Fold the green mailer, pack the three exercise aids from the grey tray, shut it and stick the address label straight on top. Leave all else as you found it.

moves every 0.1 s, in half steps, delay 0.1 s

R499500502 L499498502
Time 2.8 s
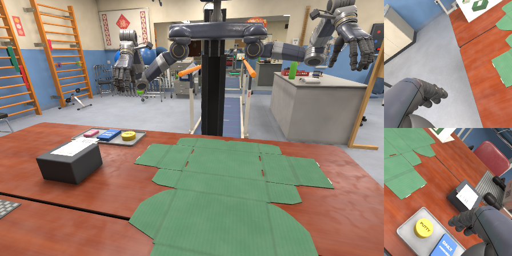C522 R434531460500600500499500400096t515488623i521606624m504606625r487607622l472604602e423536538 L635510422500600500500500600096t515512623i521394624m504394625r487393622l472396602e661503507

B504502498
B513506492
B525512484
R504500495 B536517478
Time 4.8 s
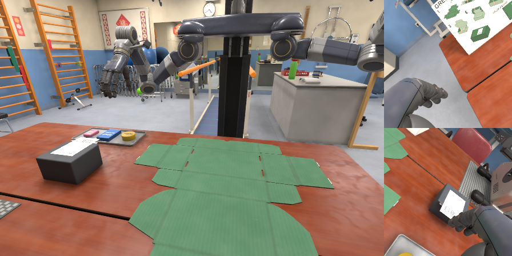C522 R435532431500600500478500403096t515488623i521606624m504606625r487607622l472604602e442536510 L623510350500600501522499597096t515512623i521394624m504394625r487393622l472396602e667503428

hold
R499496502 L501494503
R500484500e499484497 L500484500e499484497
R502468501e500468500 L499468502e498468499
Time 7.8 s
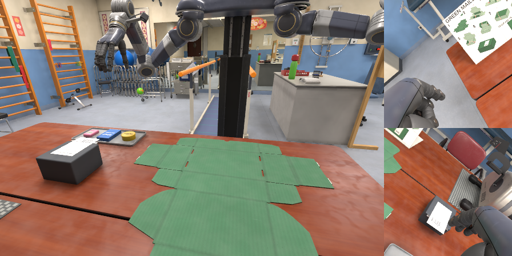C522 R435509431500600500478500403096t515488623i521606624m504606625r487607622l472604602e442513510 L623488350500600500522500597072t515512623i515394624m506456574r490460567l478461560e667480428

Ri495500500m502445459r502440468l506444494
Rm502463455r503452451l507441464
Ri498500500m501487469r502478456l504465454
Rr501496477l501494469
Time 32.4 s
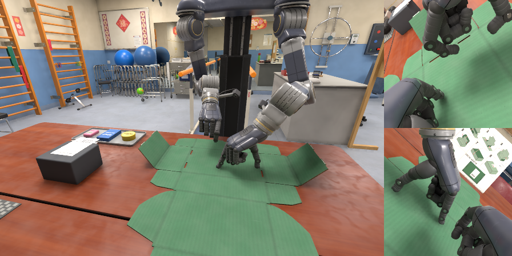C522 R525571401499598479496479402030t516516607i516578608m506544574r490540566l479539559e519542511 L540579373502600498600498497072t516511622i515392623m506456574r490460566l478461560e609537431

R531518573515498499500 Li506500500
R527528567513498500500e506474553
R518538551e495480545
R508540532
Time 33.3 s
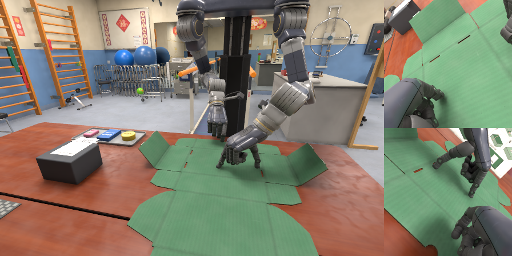C522 R532581420499599489497489401030t516516607i516578608m506544574r490540566l479539559e526533529 L540579373502600498600498497071t516511622i515392623m506456574r490460566l478461560e609537431

hold
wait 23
R498510493
R495516483
R492512469
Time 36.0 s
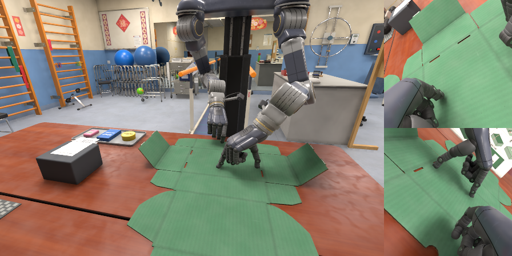C522 R532582419499599489497489401030t516516607i516578608m506544574r490540566l479539559e526533528 L540579373502600498600498497071t516511622i515392623m506456574r490460566l478461560e609537431

R492504463
R494502476 L501532515
R495502483 L502532518i506500500
R497498486t499504499 L501532520
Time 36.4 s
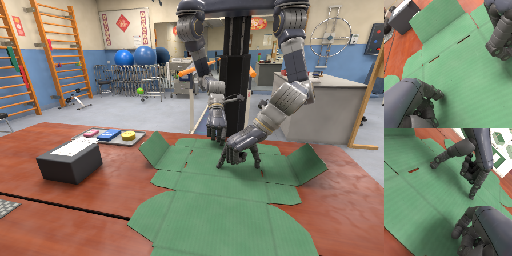C522 R531582415499600490497490401034t517512608i516578608m506544574r490540566l479539559e523537523 L540579374502600497600498497071t515510622i514392623m506456574r490460566l478461560e609537431

R496496488t499506499 L501532520
R498492489t499507498
R498488489t499508497
R496484488t499509496 Lt505497501i508500501
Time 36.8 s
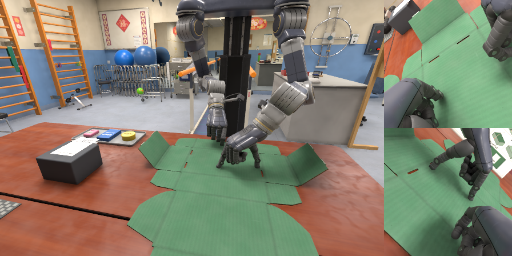C522 R531581414499600491497491400035t517511609i516578608m506544574r490540566l479539559e523538522 L540579374502600497600498498071t514510622i514392622m506456574r490460566l478461560e609537432

R497478486t498510495
R495464477t498510494 Li509501501
R493452466t498510494
R491450454t499510493 Li508505502
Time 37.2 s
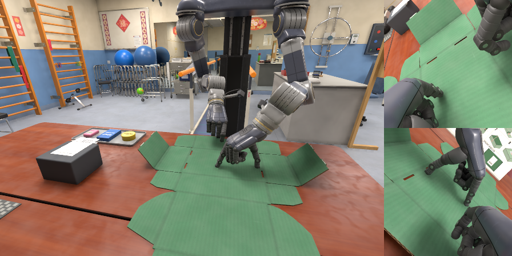C522 R531576413499600490497490401032t516514609i516578608m506544574r490540566l479539559e522538521 L540579374503600497600497497074t512511622i516388621m506456574r490460566l478461560e609537432

R489456447 Lt507497501i507508504
R486464455496500501500t500496501 Li506510504
R481470459490500499500t501493503 Li505511505
R475482457488500498500t501493503 Li503513505
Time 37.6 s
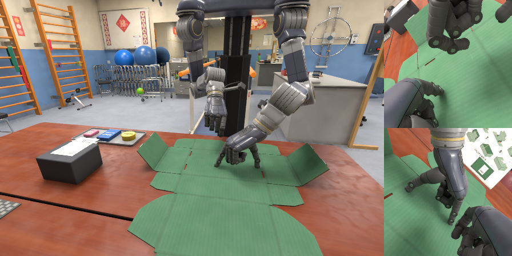C522 R528567402499599487497487401025t515521605i516578608m506544574r490540566l479539559e513545508 L540579374503600498600497497074t514511622i518387621m506456574r490460566l478461560e609537431

R469494455487500500500 Li503514505
R467506456485500501500 Li503515505
R469514457483500500500 Li503516506
R474522459485500499500 Li502517506
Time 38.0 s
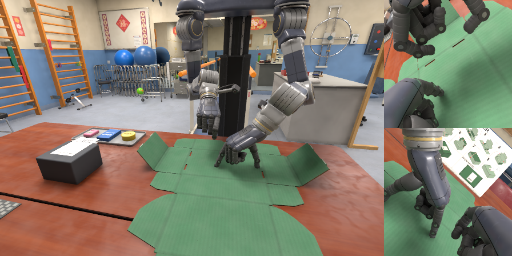C522 R521566392499597477497477403030t516516607i516578608m506544574r490540566l479539559e508546502 L539579374502600498600498497075t513512622i517388621m506456574r490460566l478461560e609537431

R478524460487500500500 Li502518506
R487516476491500501500 Li502518506
Li503519506
Li503519506
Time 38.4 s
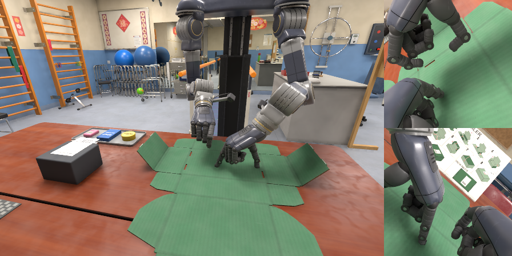C522 R517570385499595469497469405030t516516607i516578608m506544574r490540566l479539559e506547501 L539579374502600498600498496074t513512622i516390622m506456574r490460566l478461560e609537432

Li503520506
R500500500 Li503520506
Li502521506
hold
Li502521505
Li503522505
hold
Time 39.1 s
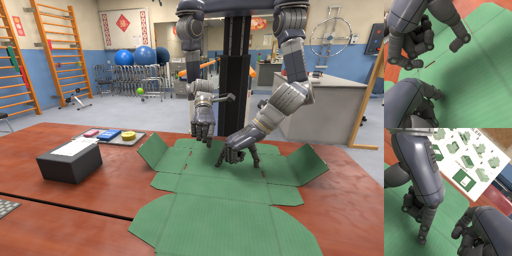C522 R517570385499595469497469405030t516516607i516578608m506544574r490540566l479539559e506547501 L539579375501600498600499496073t514512622i515392623m506456574r490460566l478461560e609537432

Li503523506
hold
Li504524506
hold
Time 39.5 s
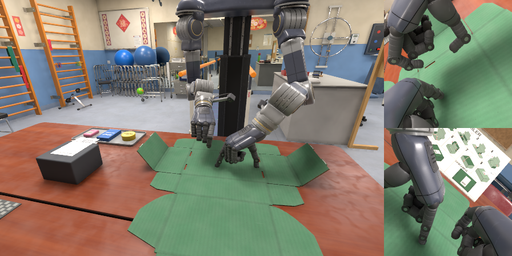C522 R517570385499595469497469405030t516516607i516578608m506544574r490540566l479539559e506547501 L539579375501600498600499496073t514512622i515392623m506456574r490460566l478461560e609537432

Li504525506
hold
hold
Li503526506
hold
Li503527506
hold
Li503527506
hold
hold
Li503527505
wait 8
Li504528505
hold
hold
hold
Li503528506
hold
hold
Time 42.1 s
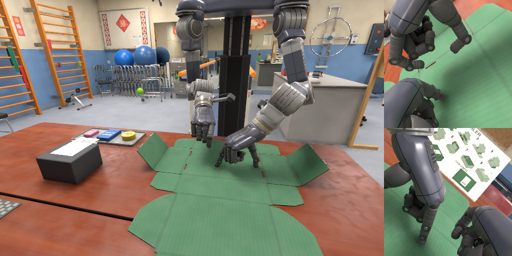C522 R517570385499595469497469405030t516516607i516578608m506544574r490540566l479539559e506547501 L538579375501600498600499496072t515512622i515394624m506456574r490460566l478461560e609538432

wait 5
Li504525505
hold
hold
Li503525505
hold
hold
hold
hold
Li503524505
hold
Li503523505
hold
hold
Li503522505
hold
hold
Li503521505
hold
Li503520504
hold
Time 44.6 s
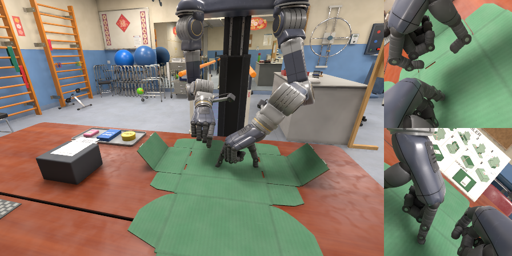C522 R517570385499595469497469405030t516516607i516578608m506544574r490540566l479539559e506547501 L538579375501600498600499496071t515512622i515395624m506456574r490460566l478461560e609538432

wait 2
Li503521505
R502500501
R512502521504500499500
R524506547511498500500e549488536 Li503522505
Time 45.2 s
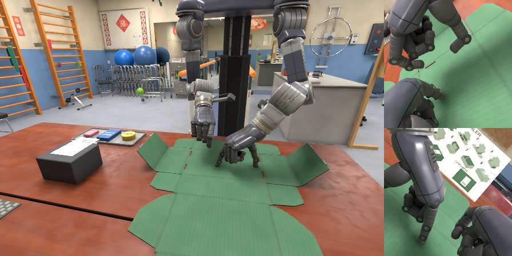C522 R517570385499595469497469405030t516516607i516578608m506544574r490540566l479539559e507546501 L539579375501600498600499496071t515511622i515393623m506456574r490460566l478461560e609537432

R533506569515498501500
R538508584519498500500
R540512589521498501500
R539518586519498500500
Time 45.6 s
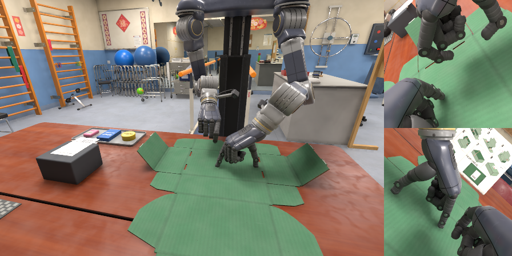C522 R524571400500598479498479402030t516516607i516578608m506544574r490540566l479539559e519542512 L539579375501600498600499496071t515511622i515393623m506456574r490460566l478461560e609537432

R529534572513498500500 Li503523506
R515548552506500500500e512472549
R507546528e501486528
R503534510e501496509
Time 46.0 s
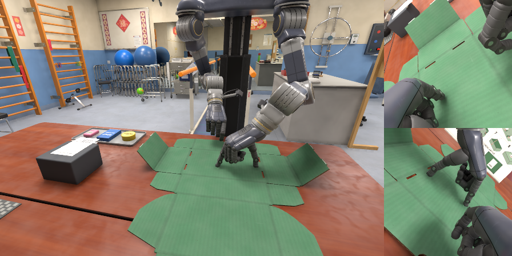C522 R531579416500599489499489401030t516516607i516578608m506544574r490540566l479539559e526535525 L539579375501600498600499496071t515511622i515394624m506456574r490460566l478461560e609537432

R500520500
hold
hold
hold
hold
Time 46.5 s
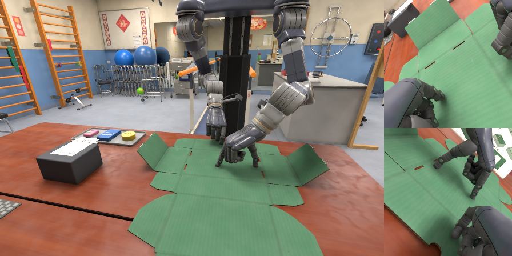C522 R531583418500599489499489401030t516516607i516578608m506544574r490540566l479539559e526534527 L539579375501600498600499496071t515511622i515395624m506456574r490460566l478461560e609538432

Rt499500500
hold
hold
hold
hold
hold
hold
Rt500499501
hold
hold
hold
Li503522505
hold
hold
hold
Rt499499500
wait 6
Rt500499500
hold
hold
hold
Li504521505
hold
hold
hold
hold
hold
Li503520505
hold
hold
hold
hold
hold
Li503519505
hold
hold
Li503518504
hold
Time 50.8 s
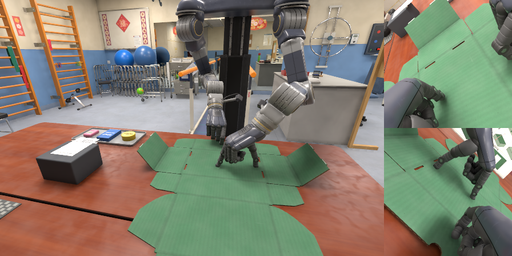C522 R531583418500599489499489401030t516516607i516578608m506544574r490540566l479539559e526534526 L539579375501600498600499496071t515511622i515394624m506456574r490460566l478461560e609538432

hold
hold
R499506491
R497504484
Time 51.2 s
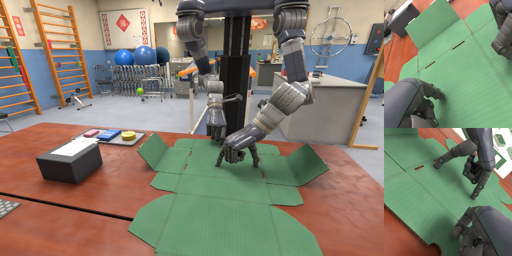C522 R531583418500599490499490401030t516516607i516578608m506544574r490540566l479539559e526534526 L539579375501600498600499496071t515510622i515393623m506456574r490460566l478461560e609538432

R495504483496500499500t500501500
R497502486492500499500 Li503520505
R499500491485498501500
R500498494478500501500
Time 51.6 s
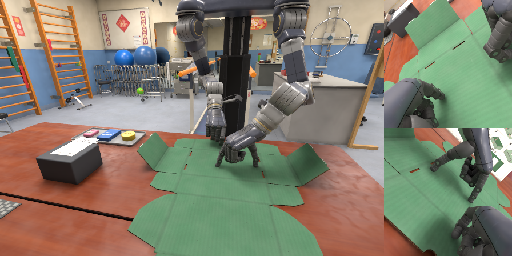C522 R530582415500599485499485401030t516516607i516578608m506544574r490540566l479539559e525535525 L539579375501600498600499496071t515510622i515393623m506456574r490460566l478461560e609538432

R499496496473500499500
R499496497471500498500t500499500
R499496497473500499500 Li504521506
R499498496478500501500
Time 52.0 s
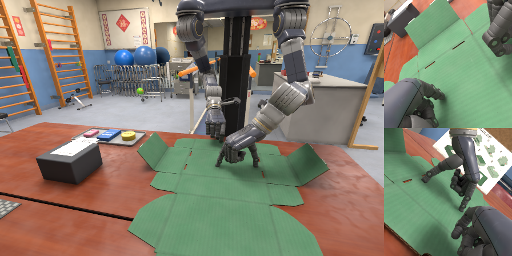C522 R530580414500594467499467406030t516516607i516578608m506544574r490540566l479539559e526531531 L539579375501600498600499496071t515510622i515393623m506456574r490460566l478461560e609538432

R499500496487500500500
Rt500501500
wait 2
Rt500502499 Li503521505
hold
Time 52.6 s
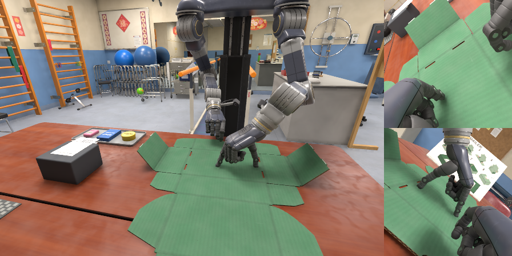C522 R530579414500592460499460408030t516515607i516578608m506544574r490540566l479539559e527529534 L539579375501600498600499496070t515511622i515394624m506456574r490460566l478461560e609538432

R499506496497500501500t500502499
hold
hold
hold
hold
hold
hold
Li504522505
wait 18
Li503523506
hold
hold
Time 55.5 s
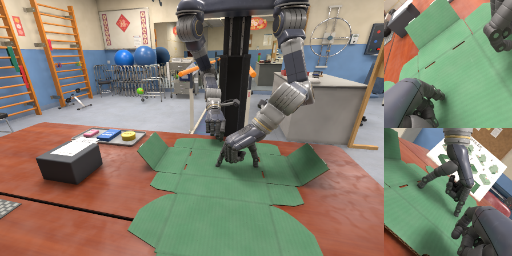C522 R530580414500592460499460408030t516516607i516578608m506544574r490540566l479539559e527529534 L539579375501600498600499496070t515511622i515395624m506456574r490460566l478461560e609538432

hold
Rt499502499 Li504520505
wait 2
Li504519505
Rt500501500
hold
Li504518504
Rt500500499 Li503518504
Li503517504
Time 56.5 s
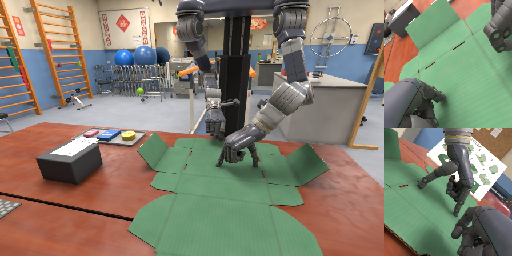C522 R530580414500592460499460408029t516516607i516578608m506544574r490540566l479539559e527529534 L538579375501600498600499496070t515511622i515397624m506456574r490460566l478461560e609538432

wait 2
Rt499500500 Li504515504
Li504514503
hold
Li503513503
R500502494 Li503512503
R498496493494500500500 Li503511503
R498488493487500500500 Li504510503
R499482491487500500500 Li504509502
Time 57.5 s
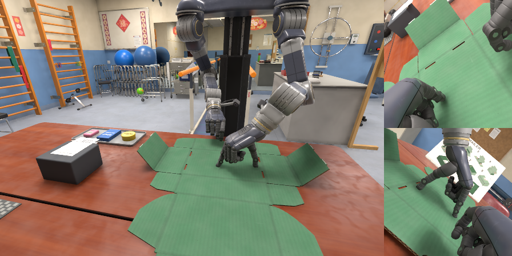C522 R530579413500591458499458409030t516515607i516578608m506544574r490540566l479539559e528529534 L539579375501600498600499496070t515511622i515396624m506456574r490460566l478461560e609538432

R498478489491500501500 Li503508502
R495472483t500502499
R496474482 Li504507502
R497484484
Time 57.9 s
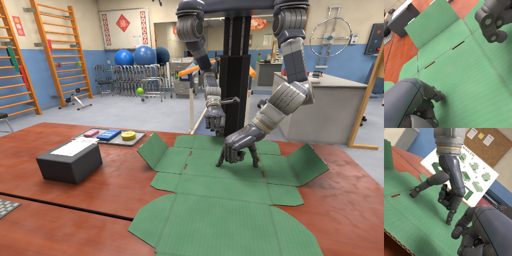C522 R530574412499589454499454411031t516514607i516578608m506544574r490540566l479539559e528528535 L539579375501600498600499496070t515510623i515395624m506456574r490460566l478461560e609538432

R498492487t499503499 Li504506502
Rt499504499
Li504506502
Li504505502
Rt499504498
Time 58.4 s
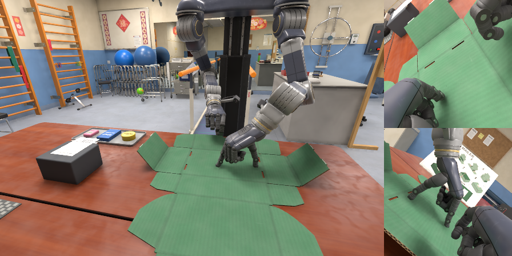C522 R530573412499589454499454411031t516515607i516578608m506544574r490540566l479539559e528528535 L539579375502600498600498496070t515510623i515394623m506456574r490460566l478461560e609538432

Rt499505498 Li504505501
hold
Li504504501
Rt498504499
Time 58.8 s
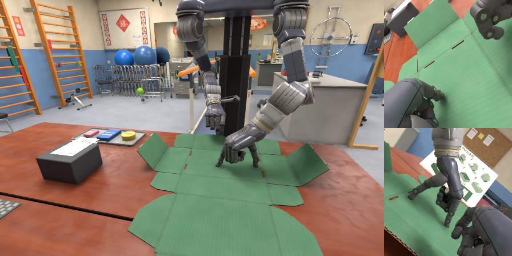C522 R530573412499589454499454411030t516516607i516578608m506544574r490540566l479539559e528528535 L539579375502600498600498496070t515509623i515394623m506456574r490460566l478461560e609538432

hold
hold
Li504503501
Li504503501
Li504503501
L507532509i504503501
hold
hold
Li504502501
Rt499503499
hold
hold
hold
hold
Li504502501
hold
hold
hold
hold
hold
hold
hold
Li504501500
hold
hold
hold
hold
Rt500503499
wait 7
Rt499503499
hold
hold
hold
hold
Rt498503499
hold
R497496484498500499500
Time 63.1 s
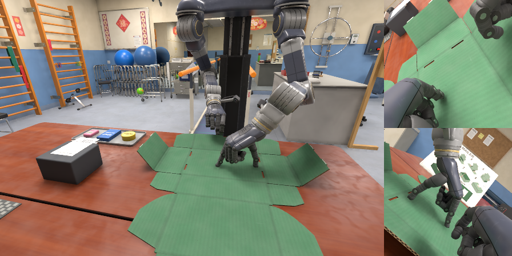C522 R530573412499589454499454411030t516516607i516578608m506544574r490540566l479539559e528528535 L539579375503600498600497496069t515509623i515392623m506456574r490460566l478461560e609537431

R496480475500500500500
R494464464503500499500
R490462450511500500500t498503498
R489470441519500500500
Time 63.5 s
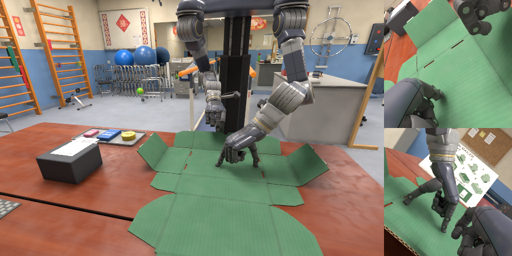C522 R530568409500590457499457410030t515516607i516578608m506544574r490540566l479539559e526530533 L539579375503600498600497497069t515509623i515392623m506456574r490460566l478461560e609537431

R484484437523500502500
R477492439521500501500
R471498445517500500500
R467504450513500500500t500499500
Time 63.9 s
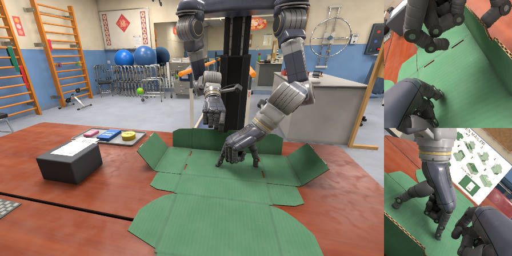C522 R526564397500596472499472404028t515518606i516578608m506544574r490540566l479539559e517542514 L539579375503600498600497496070t516509623i516392623m506456574r490460566l478461560e609537431

R466510454
R466516454496500501500
R471522456489500500500
R477526458489500500500t499499500
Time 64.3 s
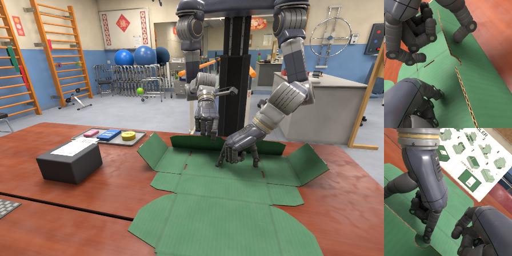C522 R520567388500596473499473404029t516517606i516578608m506544574r490540566l479539559e505547500 L539579375503600498600497496070t516509623i515392623m506456574r490460566l478461560e609537431

R485518471494500500500
hold
Li504502501
hold
hold
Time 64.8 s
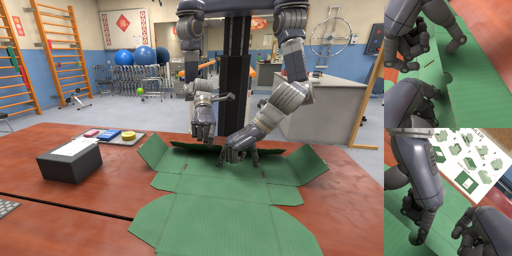C522 R517569384500595470499470405030t517516607i516578608m506544574r490540566l479539559e503547498 L539579375503600498600497496070t516509623i515392623m506456574r490460566l478461560e609537431

Rt498501499
hold
hold
Rt497501499
hold
hold
Li503502501
hold
hold
hold
hold
hold
hold
hold
Li503503501
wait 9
Rt497502500
hold
hold
Rt497501499
hold
hold
hold
hold
Li504503501
R496496499
R498474512
R501450528500496500500
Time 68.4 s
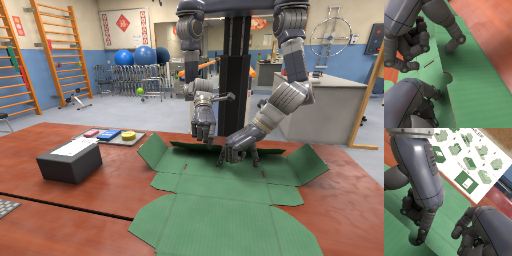C522 R517569384500595470499470405029t514517607i516578608m506544574r490540566l479539559e503547498 L539579375503600498600497496070t516509623i515392623m506456574r490460566l478461560e609537431

R495438543502490501500t501500500
R486444552506482502500 Li503502501
R475468551508472503500
R467488544509466503500t502499501
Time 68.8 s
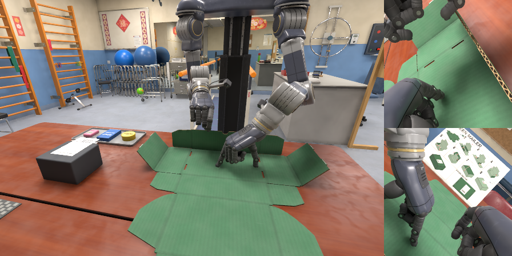C522 R516557393501596471506471404029t514517606i516578608m506544574r490540566l479539559e509546503 L539579375503600498600497496070t516509623i516392623m506456574r490460566l478461560e609537431

R464496540511464504500
R464498540511464504500t501499500
R464496540509464503500
R466496541509464503500
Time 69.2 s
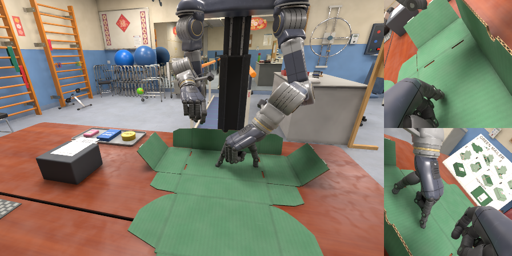C522 R509556403505598479532478408030t516516607i516578608m506544574r490540566l479539559e510546503 L539579375503600498600497496070t516509623i516392623m506456574r490460566l478461560e609537431

R466498541511466504500
R466504537511466504500
R466520530509468503500
R469540516508474503500
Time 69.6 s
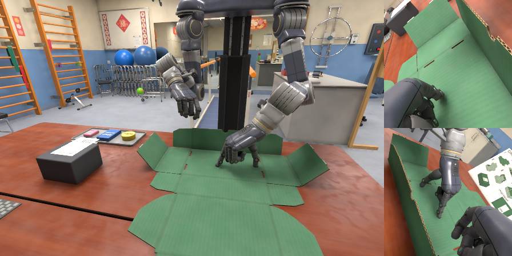C522 R501555412507599487556486419030t516516607i516578608m506544574r490540566l479539559e506547498 L539579375503600498600497496070t516509623i516392623m506456574r490460566l478461560e609537431

R481568493506486502500
R491586478
R496582475 Li502502500
R497562480500500500500
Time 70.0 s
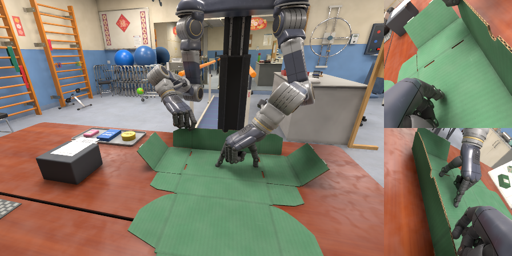C522 R496569412507599492566489426030t516516607i516578608m506544574r490540566l479539559e505547497 L539579375503600498600497496070t516509623i516392623m506456574r490460566l478461560e609537431

R500532489
R499518497m500499505 Li503502501
Rm500500503
Rm500500501
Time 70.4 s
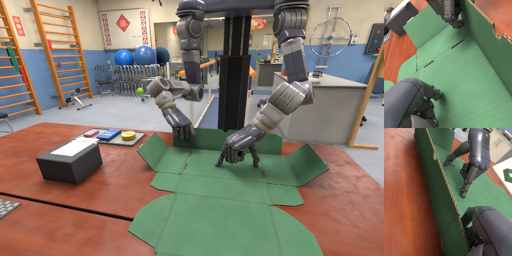C522 R496577410507599492566489426030t516516607i516578608m506543574r490540566l479539559e505547497 L539579375503600498600497496070t516509623i515392623m506456574r490460566l478461560e609537431

hold
hold
R501498498
hold
hold
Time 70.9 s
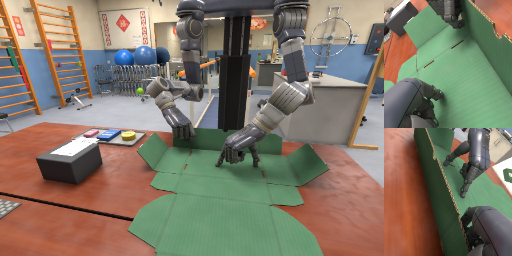C522 R496577410507599492566489426030t516516607i516578608m506543575r490540566l479539559e505547497 L539579375503600498600497496070t516509623i515392623m506456574r490460566l478461560e609537431

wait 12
Li504502501
hold
hold
hold
hold
hold
Li503502501
hold
hold
hold
hold
hold
hold
R496496475500496500500
R492492452500492500500
R497490442500488500500
